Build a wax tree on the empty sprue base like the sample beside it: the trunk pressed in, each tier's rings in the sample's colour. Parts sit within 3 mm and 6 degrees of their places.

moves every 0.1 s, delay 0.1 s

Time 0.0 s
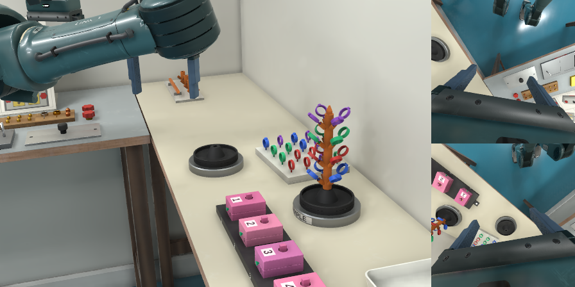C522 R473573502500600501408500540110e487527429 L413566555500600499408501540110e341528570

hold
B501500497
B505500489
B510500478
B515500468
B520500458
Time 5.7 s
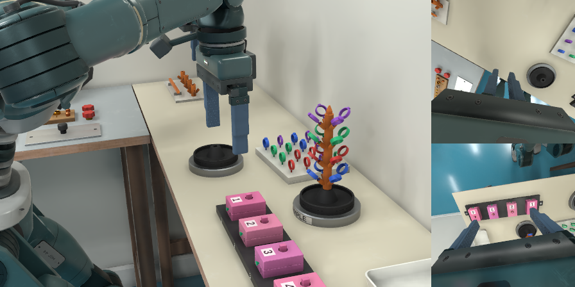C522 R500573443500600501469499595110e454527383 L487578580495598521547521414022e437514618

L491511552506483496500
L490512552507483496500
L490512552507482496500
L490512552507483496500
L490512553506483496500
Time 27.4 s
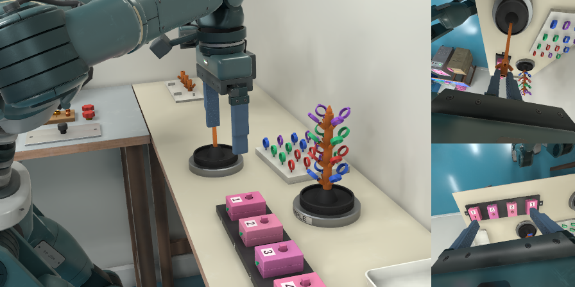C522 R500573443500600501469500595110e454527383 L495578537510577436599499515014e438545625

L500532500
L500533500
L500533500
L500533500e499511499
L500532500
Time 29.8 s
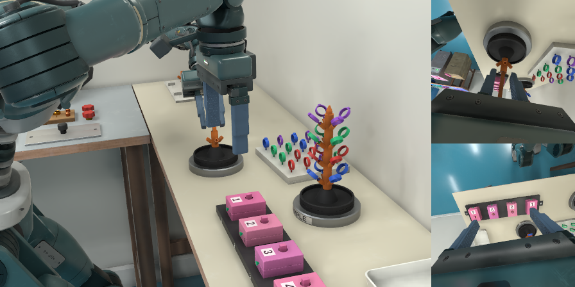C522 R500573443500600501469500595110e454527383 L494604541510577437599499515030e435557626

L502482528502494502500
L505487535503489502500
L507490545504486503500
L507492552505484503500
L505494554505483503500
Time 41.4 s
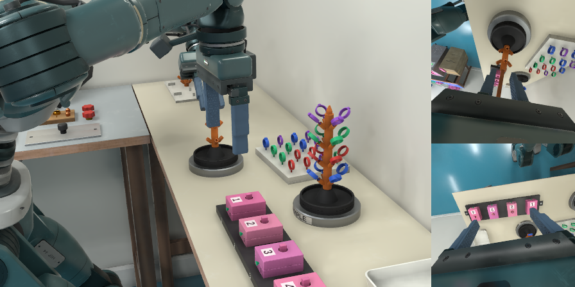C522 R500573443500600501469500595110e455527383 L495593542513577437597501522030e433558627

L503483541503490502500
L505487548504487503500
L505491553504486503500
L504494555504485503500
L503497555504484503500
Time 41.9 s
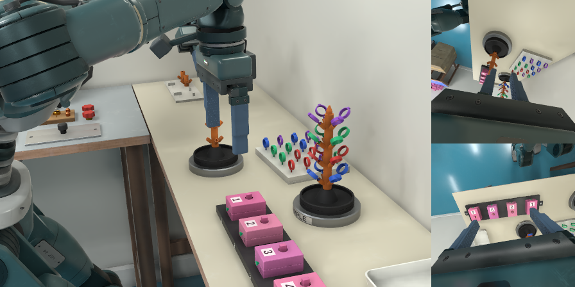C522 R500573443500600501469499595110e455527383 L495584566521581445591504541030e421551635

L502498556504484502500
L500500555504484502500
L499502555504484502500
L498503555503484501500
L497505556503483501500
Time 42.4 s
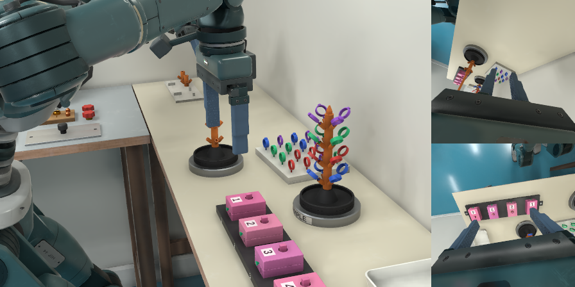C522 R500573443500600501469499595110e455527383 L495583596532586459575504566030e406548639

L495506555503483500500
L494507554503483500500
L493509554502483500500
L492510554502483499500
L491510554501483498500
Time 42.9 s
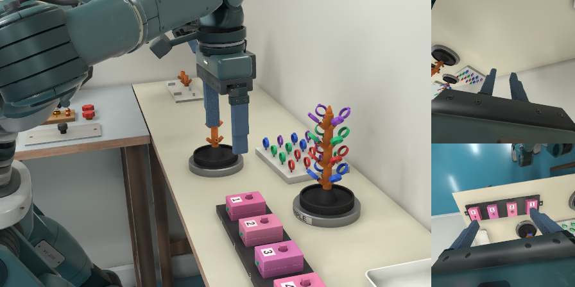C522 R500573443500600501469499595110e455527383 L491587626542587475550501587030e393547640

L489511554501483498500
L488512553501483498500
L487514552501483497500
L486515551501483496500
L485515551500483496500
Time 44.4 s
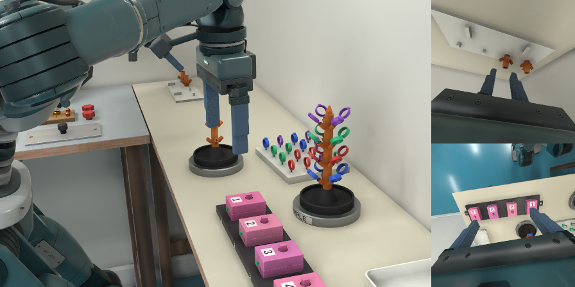C522 R500573443500600501469500595110e455527383 L468611697561577520470499595030e379549639

hold
hold
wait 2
L505506501
L510512502499500501500
L511514503
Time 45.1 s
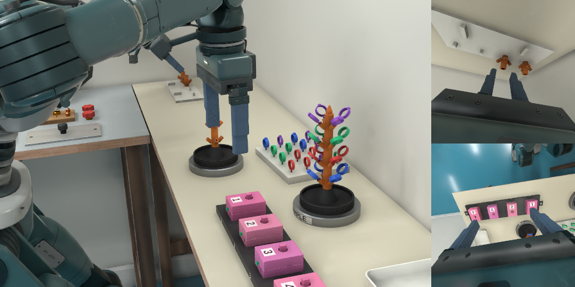C522 R500573443500600501469500595110e455527383 L468612698561577520469499595030e381550639

L509511503
L506508502
L504505501
hold
hold
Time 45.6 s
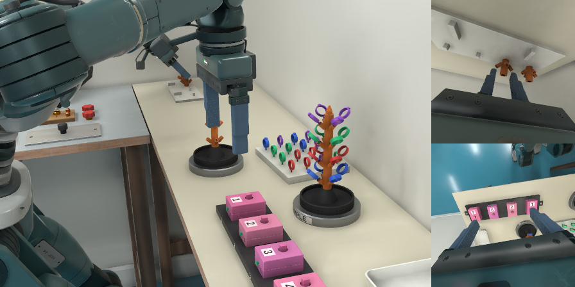C522 R500573443500600501469500595110e455527383 L473618700560577520469500595030e387554640

L500500500500500500479
hold
hold
hold
hold
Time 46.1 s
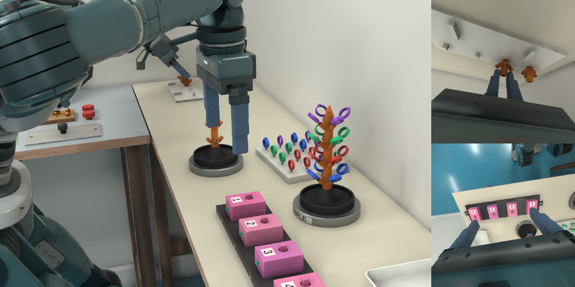C522 R500573443500600501469500595110e455527383 L473618700560577520469500595015e387554640

hold
L500499500500500500494
L500497500
L500493500
L500485500
L501479499
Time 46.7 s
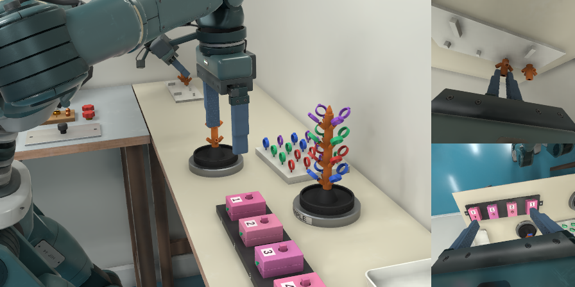C522 R500573443500600501469500595110e455527383 L473616700560577520469500595014e387553640

L506477494500502501500
L513477486500506502500
L522478475501509503500
L528478466501511504500
L530479461500512504500
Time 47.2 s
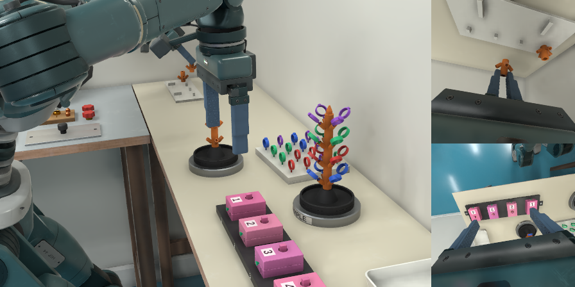C522 R500573443500600500469500595110e455527383 L480603692559579514479498598014e387550640

L530480459500512504500
L528482456500512504500
L526483455500513503500
L524484454500513503500
L522484452500514503500
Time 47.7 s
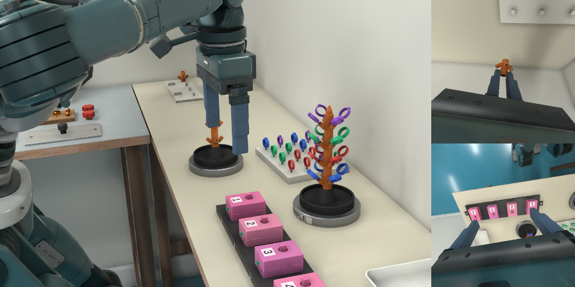C522 R500573443500600500469500595110e455527383 L496593669555583501502498600014e396550640

L520485451500514503500
L518485451500514502500e519494498
L516485450499514502500
L514486449499514502500
L512486447499514501500
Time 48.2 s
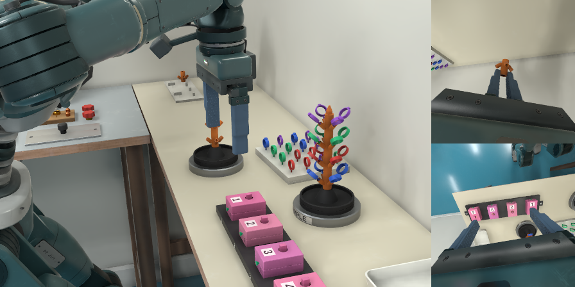C522 R500573443500600501469500595110e455527383 L507585642549586487528499596014e405548639

L510486447499514501500
L507486447499514501500
L505487446499515501500
L503488447498515500500
L501488447498514499500
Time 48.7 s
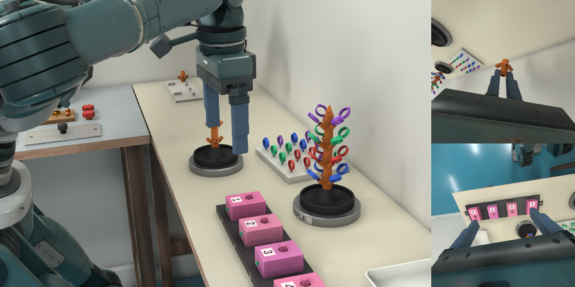C522 R500573443500600500469500595110e455527383 L512577613542586473553501585014e416547637

L497488446498514499500
L495488446498514500500
L493489446498514499500
L491490446497514499500
L489490447497514499500e515497492
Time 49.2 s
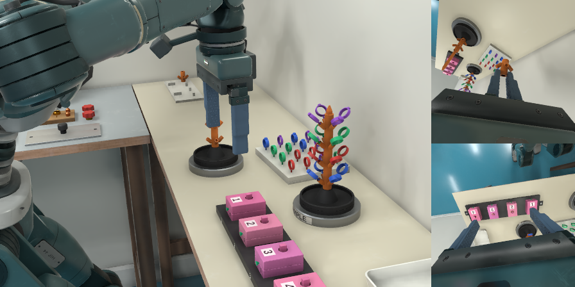C522 R500573443500600501469500595110e455527383 L511571583535584459573502568014e425546633

L487490448497514498500e516496491
L484491448497513497500e515498491
L482492448497513498500
L480493452497513498500
L480495456496512497500
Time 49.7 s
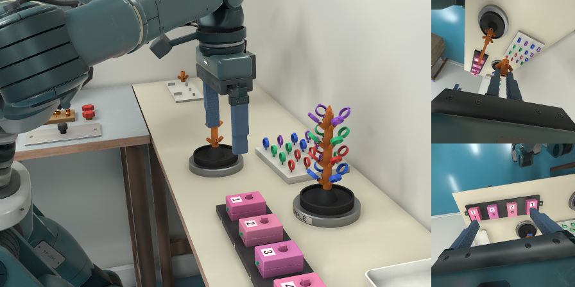C522 R500573443500600501469500595110e454527383 L504566554526581447588502547014e433545628

L482497464496510498500
L485499472497508498500
L489502481498505498500
L492504488499504499500
hold
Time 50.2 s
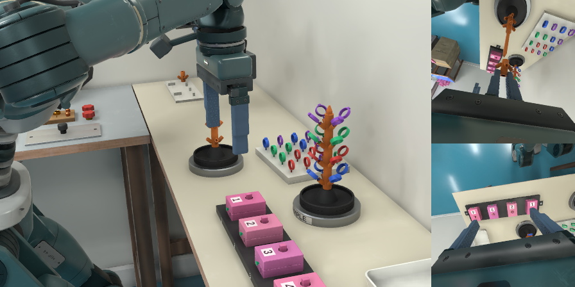C522 R500573443500600501469500595110e454527383 L496565538521577440594500533014e438547625

hold
hold
L500500500
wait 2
L501504501
L501507501500500501500
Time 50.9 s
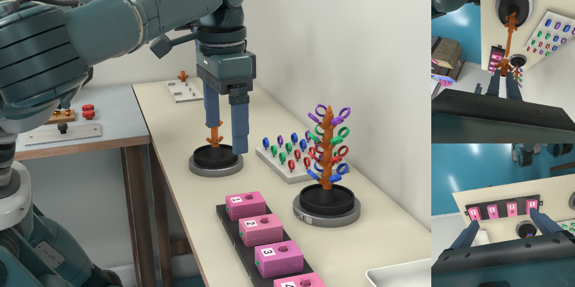C522 R500573443500600501469500595110e454527383 L495566537520577439595500532014e439547625

L501509501
L500511500
L499518500
L500524500
L501527500
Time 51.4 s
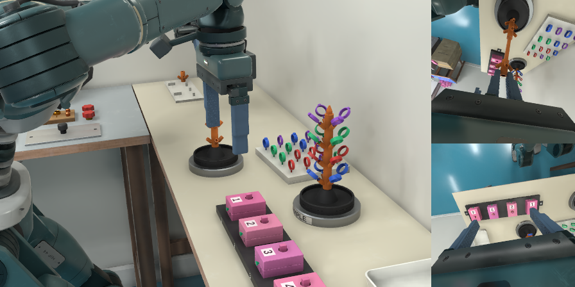C522 R500573443500600501469500595110e454527383 L495573537520577439595501532014e438550625

L500527500
L500527500
L500526500
L500520501
L500513501
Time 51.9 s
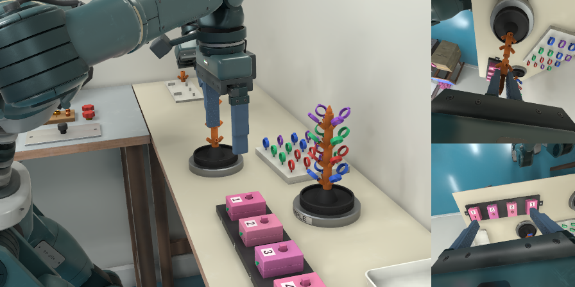C522 R500573443500600501469500595110e454527383 L496588537519577439595501531014e436557626

L500506500
hold
hold
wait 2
L500501500500500500516
hold
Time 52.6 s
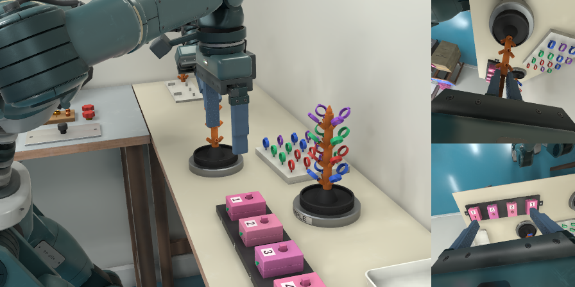C522 R500573443500600501469500595110e454527383 L495590537520577439595501532015e435559626

hold
hold
L500496502
L499491506
L496485512
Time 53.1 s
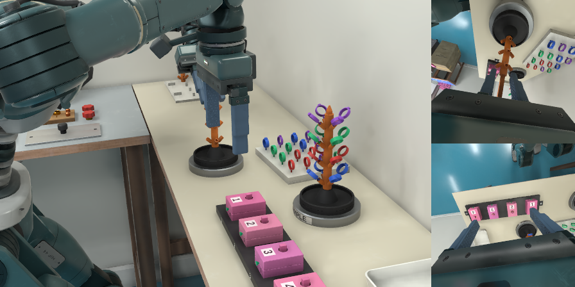C522 R500573443500600501469500595110e454527383 L495589538520577439595501532030e435559626

L494478518
L496476525501498501500
L498479532502495502500
L501485541502492502500
L503490550503489503500
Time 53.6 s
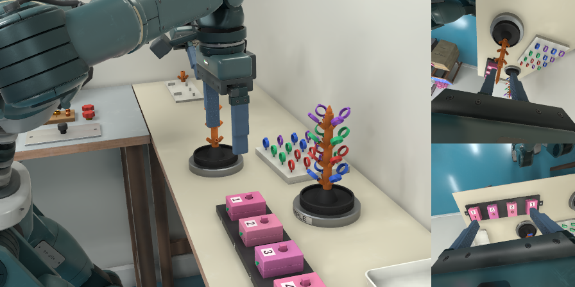C522 R500573443500600501469500595110e454527383 L493578551521578442593502537030e428553631

L504493554504487503500
L503496556504486503500
L502499556503485503500e470492511
L501501556503485503500e472492509
L500503556504485502500
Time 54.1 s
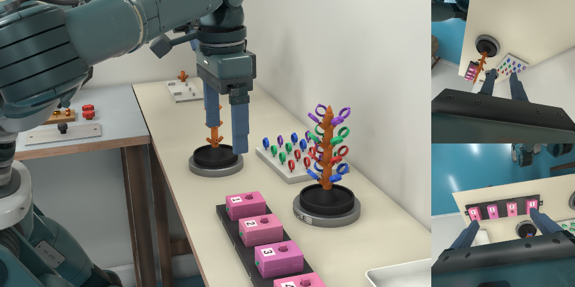C522 R500573443500600501469500595110e455527383 L494576582531583453580504560030e413549637

L499505556503485502500
L498506557503485501500
L497507556503485501500
L496507555502485501500
L495508555502485500500
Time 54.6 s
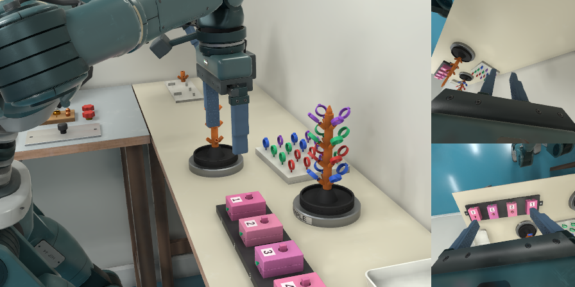C522 R500573443500600501469499595110e455527383 L492578613539586468560503580030e399547640

L494510556502485500500
L493511555502485500500
L492512555502485499500
L491512554502484499500
L490513553501484499500
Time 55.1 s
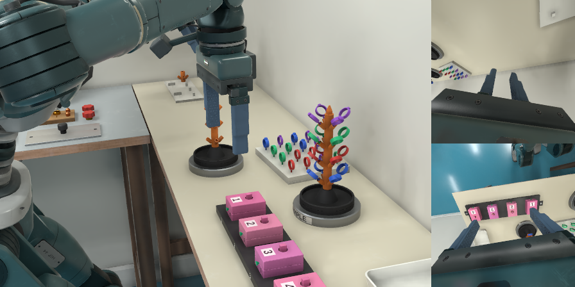C522 R500573443500600501469500595110e455527383 L487584643547587483535499594030e388547640

L489514553501485498500
L488516553501485497500
L487516553501485497500
L486516552501485497500
L485517551500485497500
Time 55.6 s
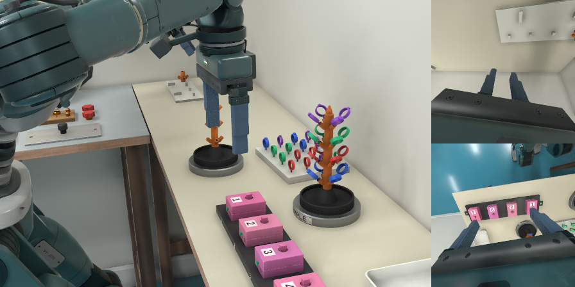C522 R500573443500600501469500595110e455527383 L479592672553585499507497600030e383547640

L485519550500485496500
L484520550500485496500
L483521548500486496500
L484521545500487495500
L486519540501488495500e508504500
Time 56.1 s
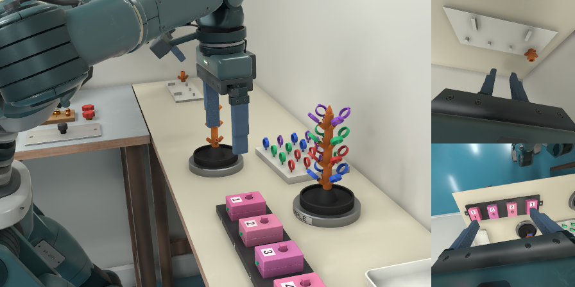C522 R500573443500600501469500595110e455527383 L469603699558581513480498598030e383549640

L488516532501489496500
L492512523500492497500
L496512514500495498500
L499507508500496499500
L500503503
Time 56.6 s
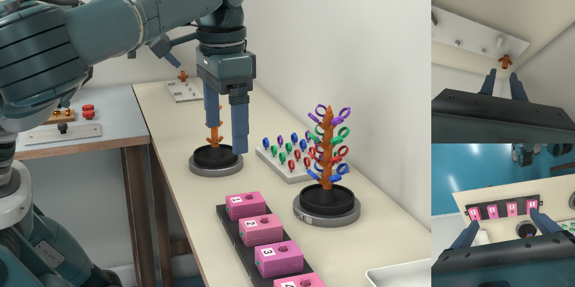C522 R500573443500600501469500595110e455527383 L464611712560577523465500594030e388553640

hold
hold
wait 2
L505506502
L510512504500501500500
L512514503
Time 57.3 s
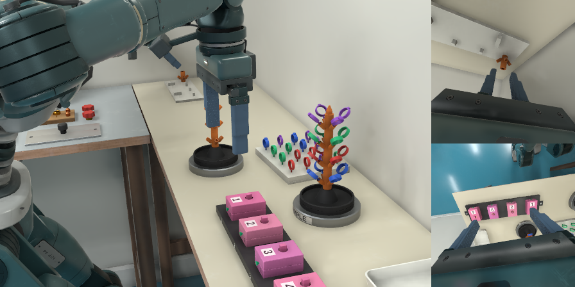C522 R500573443500600501469500595110e455527383 L465612713559577524463500593030e391554640

L509512503
L506508502
L504504501
L502502501
hold
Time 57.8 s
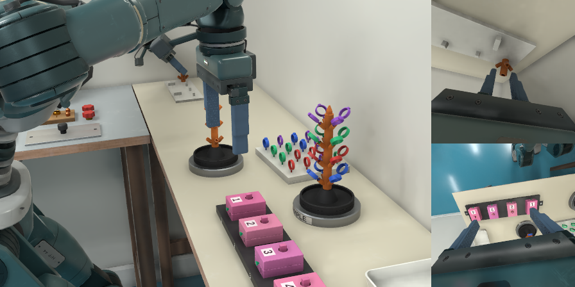C522 R500573443500600501469500595110e455527383 L469618714560577523464500593030e400558639

hold
L500499500500500500479
hold
L500500500
hold
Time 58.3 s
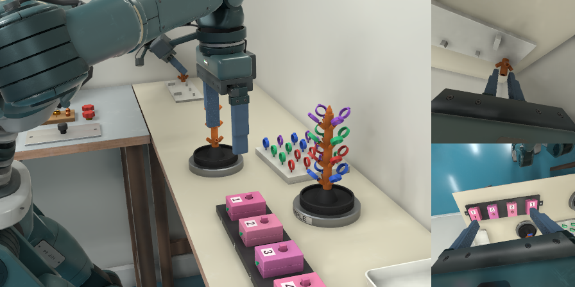C522 R500573443500600501469500595110e455527383 L469618715560577523464500593016e400558639

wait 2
L500500500500500500494
L500497500
L500493500
L500485500
L500480499
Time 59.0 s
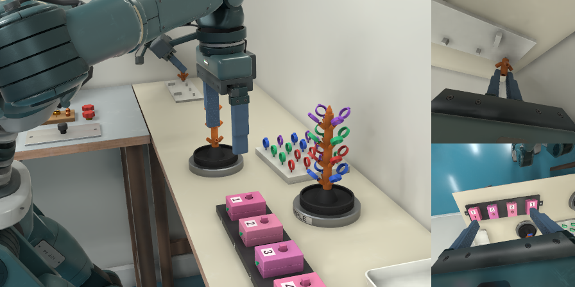C522 R500573443500600501469500595110e455527383 L469616715560577523464500593014e399557639

L506478493500502501500
L513478485500505502500
L522478474500509503500
L527478466501511504500
L529480459500511504500
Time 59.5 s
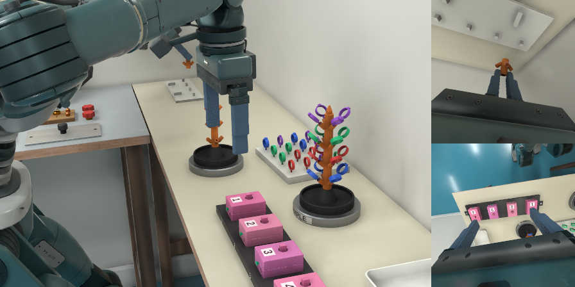C522 R500573443500600501469500595110e455527383 L477604706559579517473499596014e396552640

L529481456500511504500
L527483455500512504500
L526484454500512503500
L524485453500513503500
L523485452500513503500
